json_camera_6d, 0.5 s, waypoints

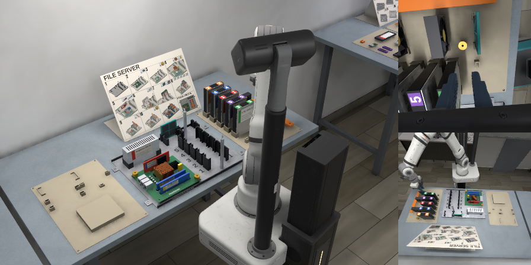R 265 -142 1950, 1 81 59, 62 46 -64, 20. Base. Camera 1208, -1 -80 -59
{"arm": {"position": [0.265, -0.142, 1.950], "rotation": [0.785, -0.370, 0.497, 0.620, 0.460, -0.636], "gripper": 0.020}, "base": [0.000, 0.000, 0.000]}

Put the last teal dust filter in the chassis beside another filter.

{"arm": {"position": [0.326, -0.105, 1.987], "rotation": [0.785, -0.373, 0.494, 0.619, 0.457, -0.639], "gripper": 0.020}, "base": [0.000, 0.000, 0.000]}
